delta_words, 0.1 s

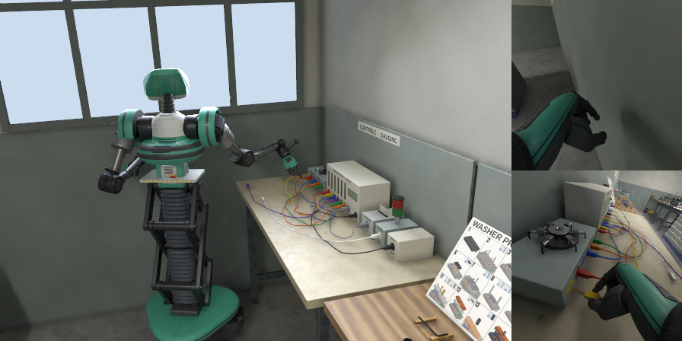R 224 797 2393, 42 91 5, 14 -2 -99, 1, tips 16 35 124, 16 57 125, 7 45 63, -10 43 56, -22 41 51. L -765 750 2414, -6 81 59, 99 -2 13, 13, tips 15 -27 125, 15 -66 125, 6 -43 74, -10 -40 66, -22 -39 60. Base. Camera 850, -1 30 95, 100 5 0

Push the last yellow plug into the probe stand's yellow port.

R right 4 away 1 tipaway 0 close 1t502523491i505476489m500500500r500500500l501499501 L right 0 open 1t500500500i500500500m500500500r500500500l500500500 B500500500
